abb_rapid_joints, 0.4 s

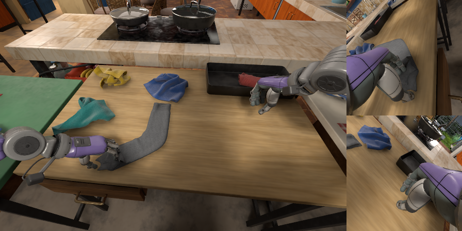R joints 114 73 -95 115 -116 53 -141, 517 -277 952, 0 0 -100, 98 20 0, 22, tips 15 28 124, 21 65 125, 4 65 125, -13 66 122. L joints 98 78 -106 116 96 -25 -38, 390 232 816, 3 -4 -100, -48 88 -5, 53, tips 15 -13 124, 21 -81 125, 4 -81 125, -13 -81 122. Torso joints 426. Base. Head 0 49. Camera 166 0 1305, 66 0 -75, 0 -100 0
T_ROB_R: MoveAbsJ [114.0,72.7,-95.0,114.5,-116.2,53.1,-141.0], vmax, fine, tool0;
T_ROB_R: g_MoveTo 22.3;
T_ROB_R: Set_thumb [15.2,28.0,124.4];
T_ROB_R: Set_index [21.0,65.1,125.0];
T_ROB_R: Set_middle [4.1,65.5,125.1];
T_ROB_R: Set_ring [-12.8,66.1,121.6];
T_ROB_L: MoveAbsJ [98.1,78.1,-106.4,116.3,95.7,-25.2,-37.5], vmax, fine, tool0;
T_ROB_L: g_MoveTo 53.1;
T_ROB_L: Set_thumb [14.6,-12.6,124.4];
T_ROB_L: Set_index [21.1,-80.6,125.3];
T_ROB_L: Set_middle [4.1,-80.9,125.3];
T_ROB_L: Set_ring [-13.0,-80.9,121.9];
Set_torso [425.7];
Set_base [0.0,0.0,0.0];
Set_head [0.1,48.7];

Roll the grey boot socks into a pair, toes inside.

T_ROB_R: MoveAbsJ [114.0,72.6,-95.0,114.5,-116.1,53.2,-141.0], vmax, fine, tool0;
T_ROB_R: g_MoveTo 22.7;
T_ROB_R: Set_thumb [15.4,27.7,124.3];
T_ROB_R: Set_index [21.0,65.8,125.0];
T_ROB_R: Set_middle [4.1,66.0,124.7];
T_ROB_L: MoveAbsJ [97.9,77.3,-106.5,115.9,95.2,-25.0,-36.8], vmax, fine, tool0;
T_ROB_L: g_MoveTo 39.8;
T_ROB_L: Set_thumb [14.7,-19.2,124.4];
T_ROB_L: Set_index [21.1,-72.9,125.4];
T_ROB_L: Set_middle [4.1,-73.0,125.3];
T_ROB_L: Set_ring [-13.0,-71.6,122.0];
Set_base [0.1,-0.3,0.0];
